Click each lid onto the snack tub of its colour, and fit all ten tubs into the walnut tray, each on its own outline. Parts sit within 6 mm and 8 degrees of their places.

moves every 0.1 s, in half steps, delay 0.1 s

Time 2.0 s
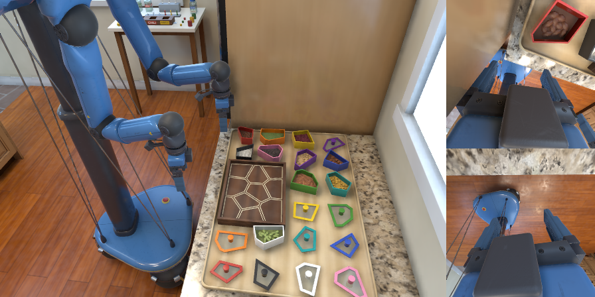C541 R461703445500600500504500400094e394670479 L496703520500600500504500400094e430662562

hold
R500494500 L500494500
R500480500e500482500 L500480500e500482500
R500466500e497464501 L500468500e500464500
R500466500e497460501 L500466500e499460502
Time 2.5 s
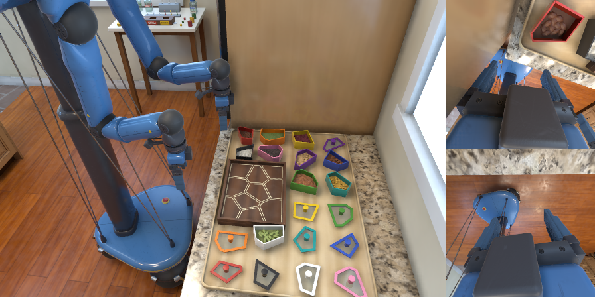C541 R462698445500600500504500400094e394666479 L496698520500600500504500400094e431658562

R497476501e497472501 L497476501e499474502
hold
R500498500 L500498500
hold
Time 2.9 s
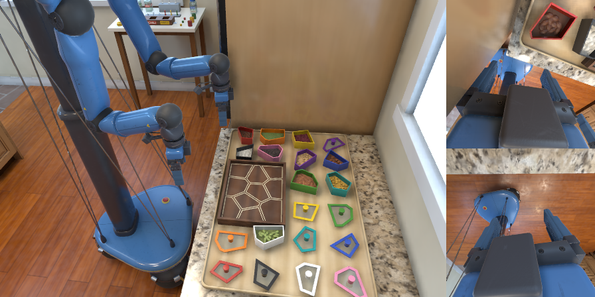C541 R461696445500600500504500400094e394662479 L496696520500600500504500400094e430655562

hold
hold
R509500488499496497460 L486498503
R519504473499492497460 L468500509
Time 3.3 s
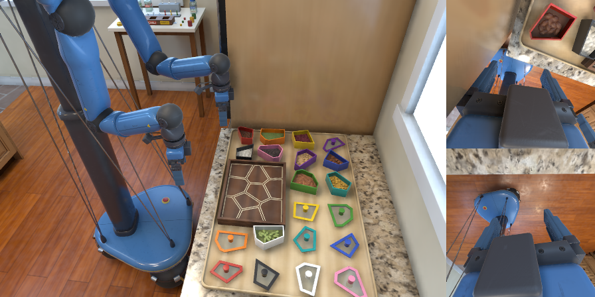C541 R463696443501600500506500400094e394662479 L494696520500600500504500400094e430655562

R535508451500484500460 L446502522
R552510430501474503500 L430500535
R562514415499468502460 L426502550
R567516408500464500460 L431504565
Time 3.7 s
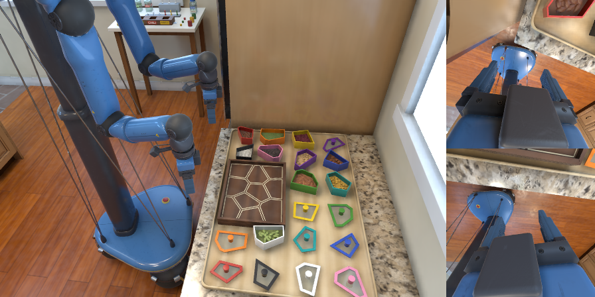C541 R473698430500600500523500403059e409663471 L481696527500600500504500400094e417660570

R567518408498462499500 L438504574500500500500
R567518408498460499500 L443504578
R567518408498460499500 L449504583
R569516409498458499500 L455506585
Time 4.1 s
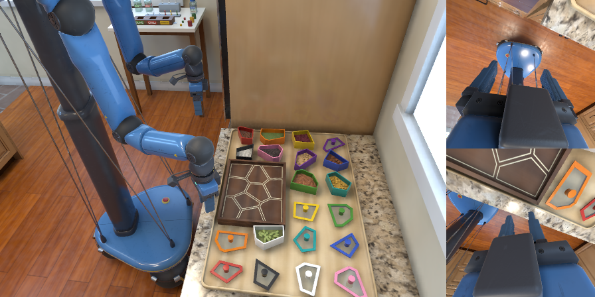C541 R488703409500600501551501414033e426658457 L468697545501600499504499400094e401663581

R565514414498460499500 L461506588
R557512422498464499500 L466506590
R543508442499472497500 L467506592
R527504465499482497500 L470506591502500501500
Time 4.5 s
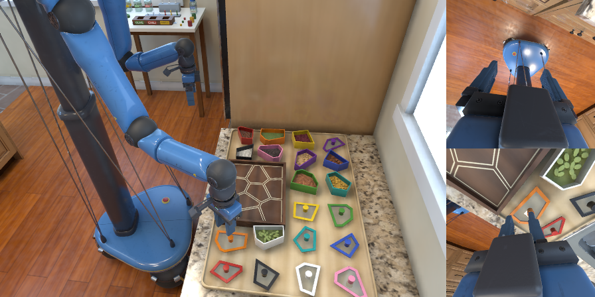C541 R501706393500600501572501431033e439650444 L460698564500600499504499400094e385662586

R510502485498492499500 L474504591
R501498496 L478504586
L485504565
L493504540
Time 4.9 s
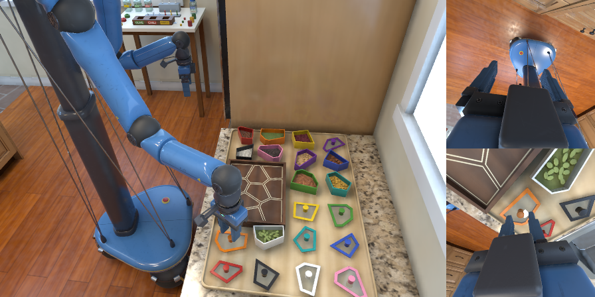C541 R502706391500600500574500433033e441648442 L454699582500600499504499400094e377660582

L497502518
hold
hold
hold
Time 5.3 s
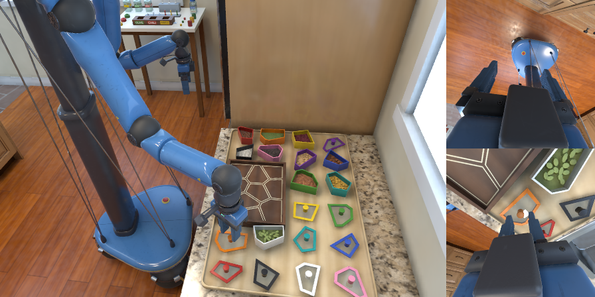C541 R502706391500600500574500433033e441648442 L454699584500600500504500400094e376660581

R500526500
R500550500500500500467
R498540499
R501518498
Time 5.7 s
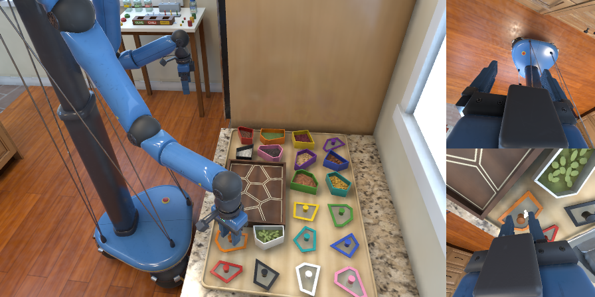C541 R502713391500600500574500433033e441648442 L454699584500600500504500400094e376660581

hold
R499500502
hold
hold
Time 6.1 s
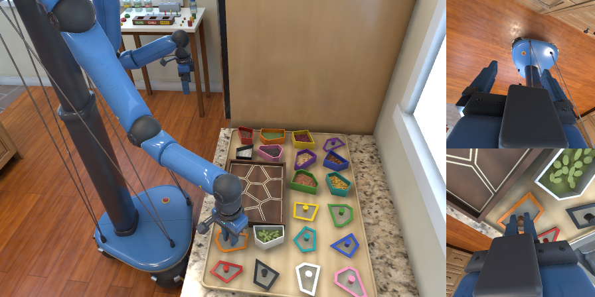C541 R502714391500600500574500433016e441648442 L454699584500600500504500400094e376660581

hold
hold
R500480500
R502458505
R511440522
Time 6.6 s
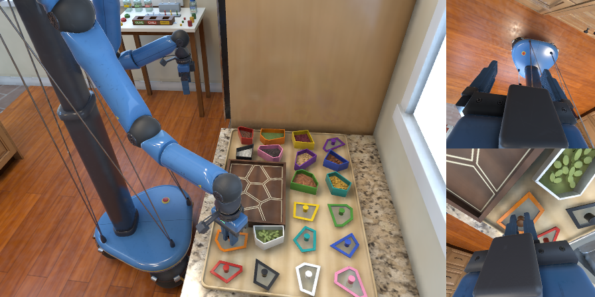C541 R502709391500600500574500433016e441648443 L454699584500600500504500400094e376660581

R521434545
R534452576502498501500
R546478600502496501500
R552494611500496500500
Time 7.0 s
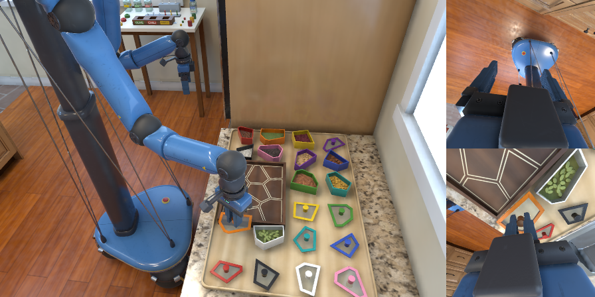C541 R508700403500600500575500434016e442650449 L454699584500600500504500400094e376660581

R552500613500496500500
R552500613502496501500
R552500613503496499500
R552498611501496498500
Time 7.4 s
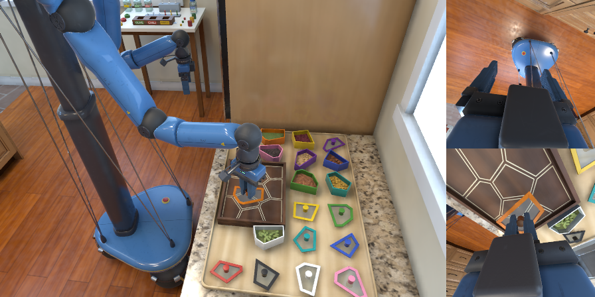C541 R521699432500600500577500437016e446651459 L454699584500600500504500400094e376660581

R554498612
R553498614502498501500
R552500613502496501500
R552500611
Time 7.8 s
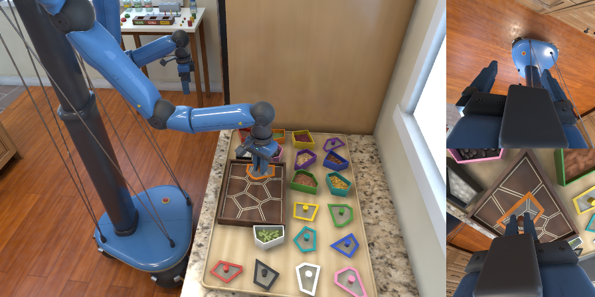C541 R531699454499600500578500438016e454647468 L454699584500600500504500400094e376660581

R552500613
R552498613
R552498611501502498500
R550498606
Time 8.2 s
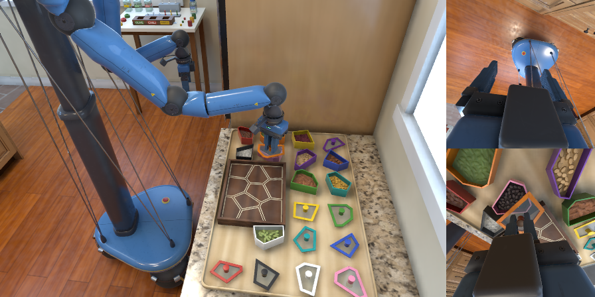C541 R544699483500600500579500438016e464639478 L454699584500600500504500400094e376660581

R547498598501502498500
R535498574500502500500
R521498545500502500500
R510498519
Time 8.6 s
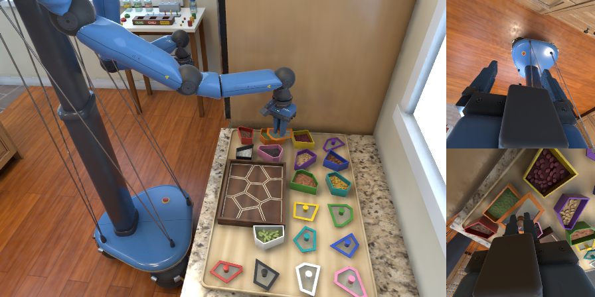C541 R551699499499600499578500437016e474628486 L454699584500600500504500400094e376660581

hold
R499498497
hold
hold
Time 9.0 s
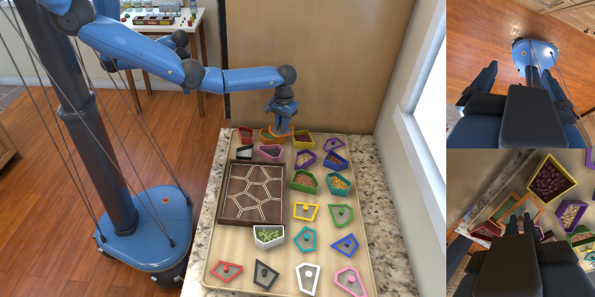C541 R551699500500600500578500437016e474628487 L454699584500600500504500400094e376660581

hold
R481506514
R462512524
R463514522
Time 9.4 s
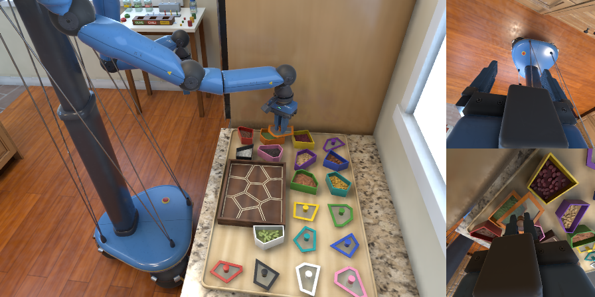C541 R548701503500600500578500437016e470633487 L454699584500600500504500400094e376660581

R474512516
R486514507502500501500
R497516501
R501516498
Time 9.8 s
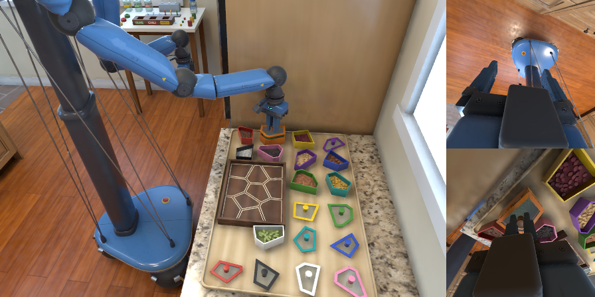C541 R544703505500600500578500437016e467636488 L454699584500600500504500400094e376660581

R500512500
R500514500
R500516500
R498522499
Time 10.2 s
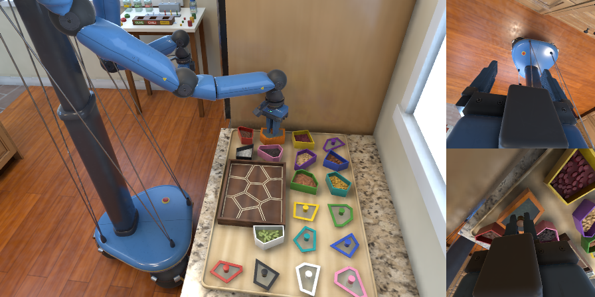C541 R544706505500600501578500437016e467635488 L454699584500600500504500400094e376660581

R498530499
R498530499
hold
R498528499
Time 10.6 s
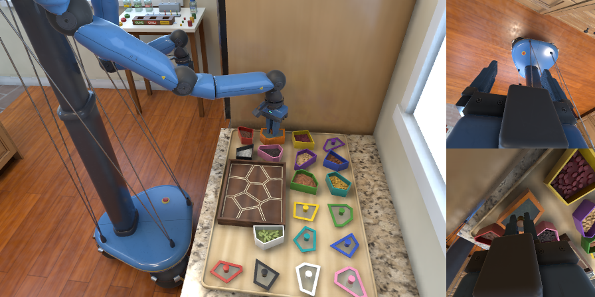C541 R544706505501600501578500437016e468634488 L453699584500600500504500400094e376660581

hold
R498524499
R498508499
R499484497499502502500
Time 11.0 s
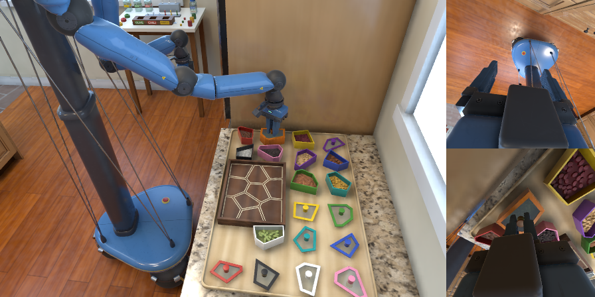C541 R544706505501600501578500437016e467635488 L453699584500600500504500400094e376660581

R498452488499506502500
R496428473500514500500
R489446437500530500500
R484474405500548500500
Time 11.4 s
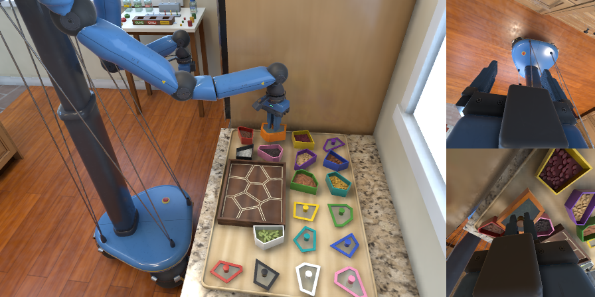C541 R543695495500600500565500424016e465638484 L454699584500600500504500400094e377660581

R486494384500558500500
R488500374499562502500
R489502371499564502500
R487502372498566499500
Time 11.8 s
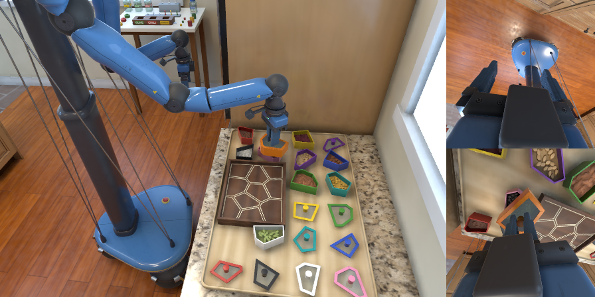C541 R541695470500600501528501404016e461642473 L454699584500600500504500400094e376660581

R483500375498566499500
R483500375500564500500
R486500374500564500500
R486502374500564500500
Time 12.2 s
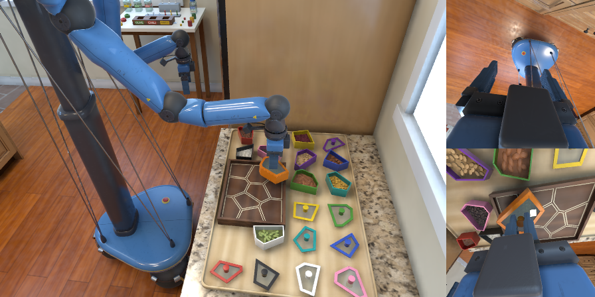C541 R538695442500600501478501403016e460641460 L454699584500600500504500400094e376660581

R486504378498562499500
R487502387497558501500
R490500416499542502500
R493498448500526500500
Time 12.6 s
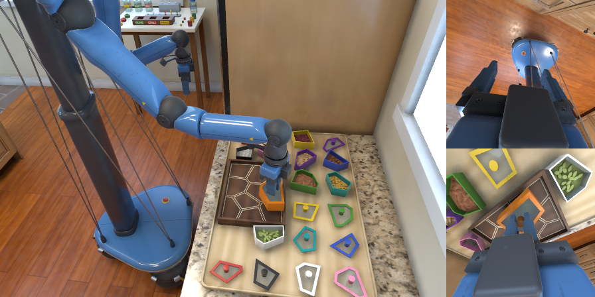C541 R535696418499600501440500420016e462637449 L454699584500600500504500400094e376660581

R496498477498512499500
hold
hold
hold
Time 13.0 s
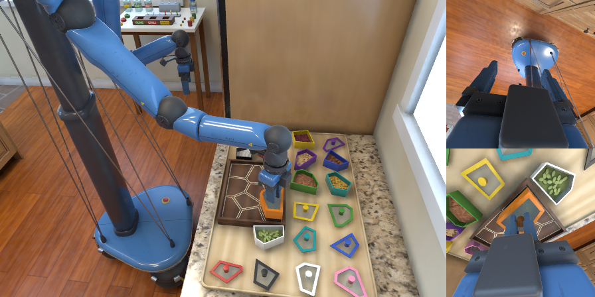C541 R535696415500600500436500424016e462636448 L454699584500600500504500400094e376660581

hold
R497514501
R497528501503500499500
R500526500
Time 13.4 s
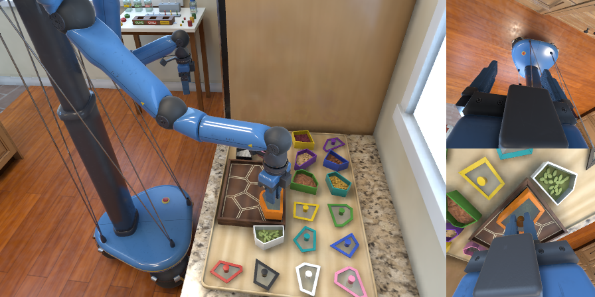C541 R535699415500600501436500423016e462636448 L454699584500600500504500400094e376660581

R503516497500500500510
R501508498498500499504
R500502500
R500500500500500500500
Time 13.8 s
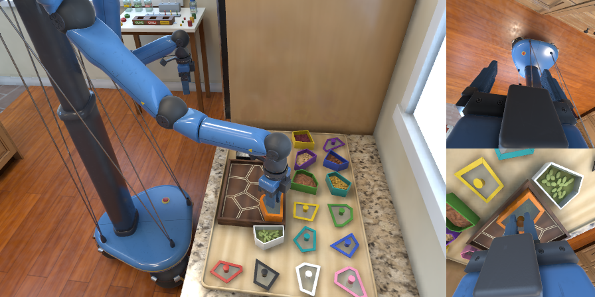C541 R535702415500600500436500424024e462636448 L454699584500600500504500400094e376660581

R500500500
hold
hold
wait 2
R500490500500500500513
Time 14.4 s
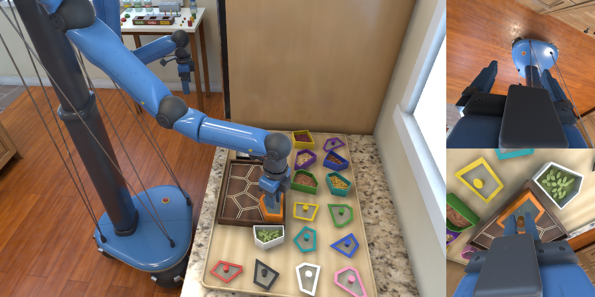C541 R535701415500600500436500423020e462636447 L454699584500600500504500400094e376660581

R500478500
R498470499
R495468496500498500500
R484478481500492500500
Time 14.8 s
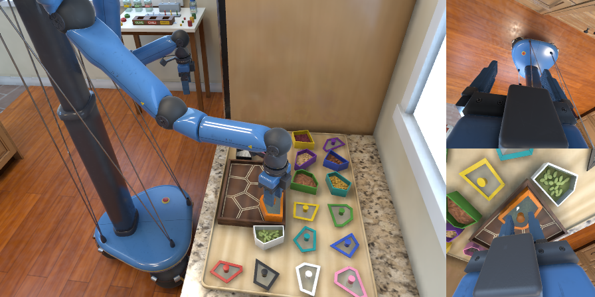C541 R535695414501600500437500423033e462636447 L454699584500600500504500400094e376660581

R471492460500484500500
R452498438500476500500
R436500418500468500500
R429506409499464502500
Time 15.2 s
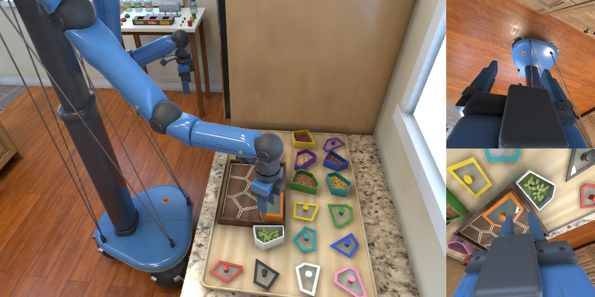C541 R525695401500600500451501413033e456639442 L454699584500600500504500400094e376660581

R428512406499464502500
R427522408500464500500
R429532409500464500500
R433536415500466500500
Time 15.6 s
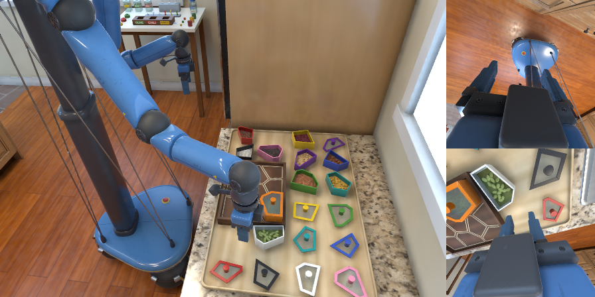C541 R509700381500600501477501403033e449639433 L454699584500600500504500400094e376660581

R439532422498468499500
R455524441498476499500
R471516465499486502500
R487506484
